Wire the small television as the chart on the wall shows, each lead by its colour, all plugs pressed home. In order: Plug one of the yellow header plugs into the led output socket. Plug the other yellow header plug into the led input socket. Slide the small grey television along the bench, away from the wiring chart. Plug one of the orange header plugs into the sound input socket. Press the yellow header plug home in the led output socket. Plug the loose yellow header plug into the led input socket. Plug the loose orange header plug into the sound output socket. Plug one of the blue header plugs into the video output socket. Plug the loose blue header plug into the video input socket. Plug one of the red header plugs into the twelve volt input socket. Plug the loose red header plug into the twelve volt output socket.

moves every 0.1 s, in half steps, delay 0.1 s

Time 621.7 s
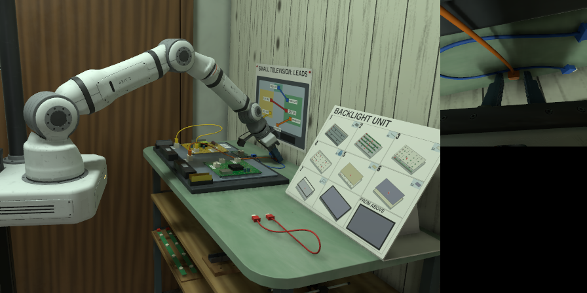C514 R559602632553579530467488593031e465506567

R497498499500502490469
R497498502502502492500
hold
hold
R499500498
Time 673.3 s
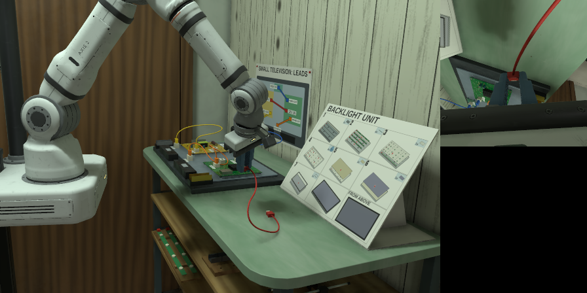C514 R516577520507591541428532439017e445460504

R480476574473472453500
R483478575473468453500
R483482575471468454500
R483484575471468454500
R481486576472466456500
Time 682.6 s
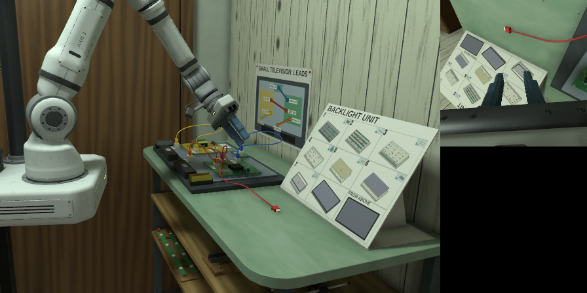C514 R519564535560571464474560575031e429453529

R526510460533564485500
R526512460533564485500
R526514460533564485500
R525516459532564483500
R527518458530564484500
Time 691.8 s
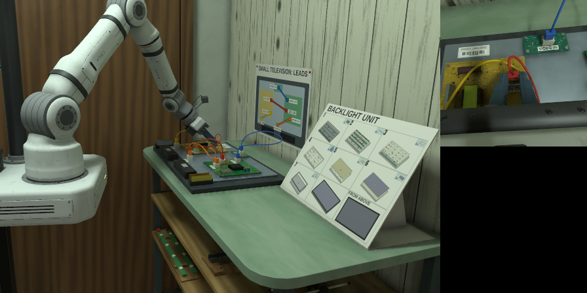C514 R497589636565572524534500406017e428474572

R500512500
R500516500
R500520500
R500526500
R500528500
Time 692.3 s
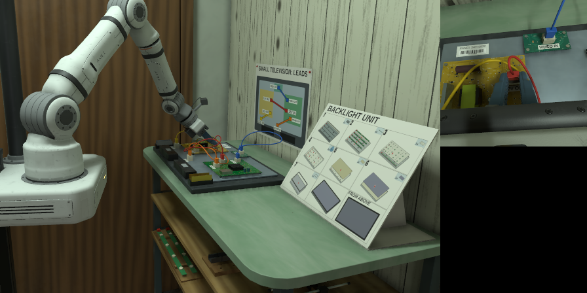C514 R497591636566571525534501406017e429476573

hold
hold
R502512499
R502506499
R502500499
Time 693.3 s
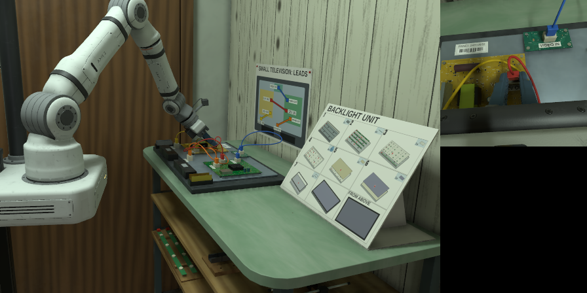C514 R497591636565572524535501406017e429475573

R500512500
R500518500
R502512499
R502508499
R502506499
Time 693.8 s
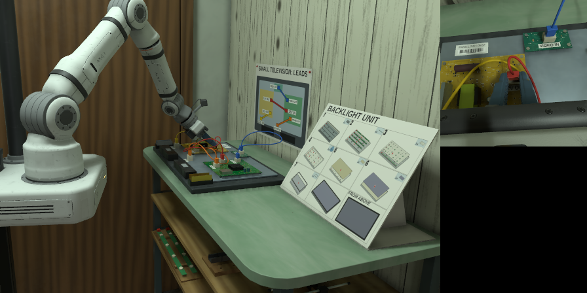C514 R497591636566571525534501406017e429476574

hold
hold
R500500500500500500500
hold
hold
hold
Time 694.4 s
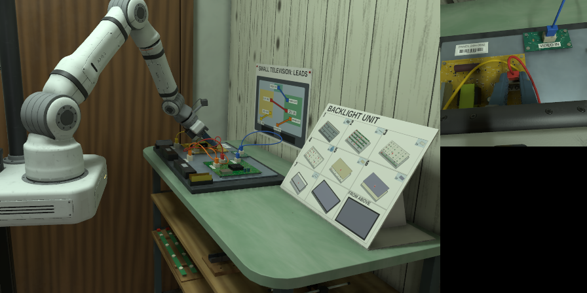C514 R497591636566571525534501406017e429476573

R500500500500500500511
hold
hold
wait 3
R499498498
R493492497
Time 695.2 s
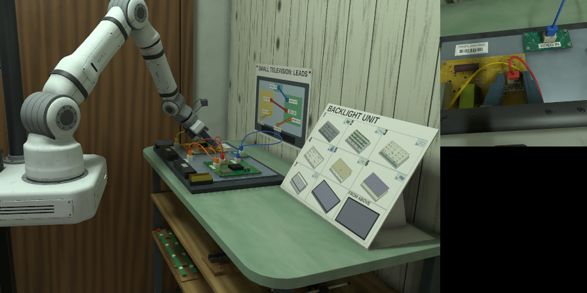C514 R497591636566571525534501406028e429476573

R487482495
R474470491
R464460486499500498522
R452448482
R444440478
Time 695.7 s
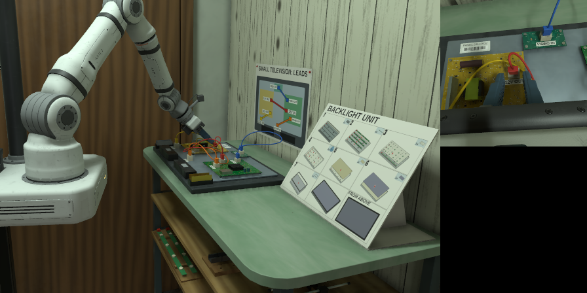C514 R492586634566571524534500406028e425471570

R438434477
R435430476
R434430475
R434430475
R434430475
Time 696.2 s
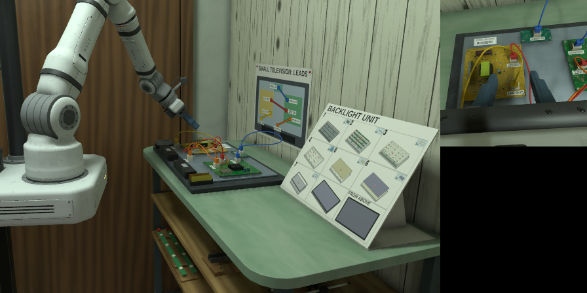C514 R475568628566571525534500406050e410456555

R438432477
R446440478
R457454483
R472470490
R484482494
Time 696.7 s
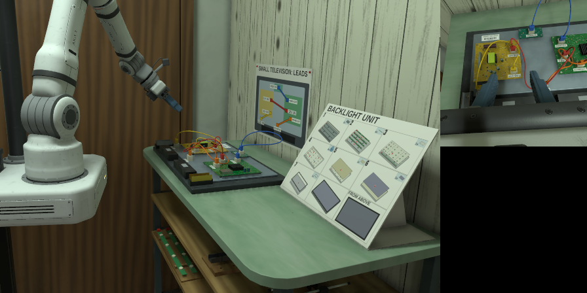C514 R461553622566571524534500406050e401449542

R493492497
hold
hold
hold
hold
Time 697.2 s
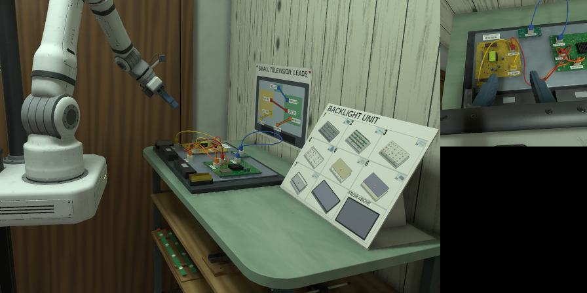C514 R460551622566571524534500406050e400449541

hold
hold
hold
hold
hold
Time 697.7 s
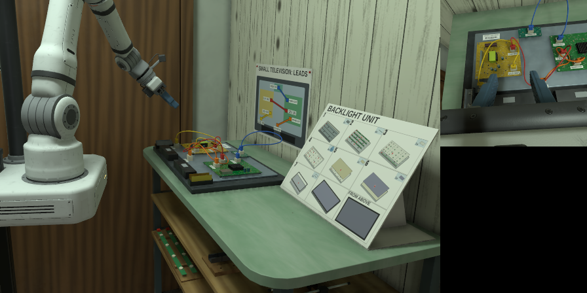C514 R460551622566571524534500406050e400449541

done
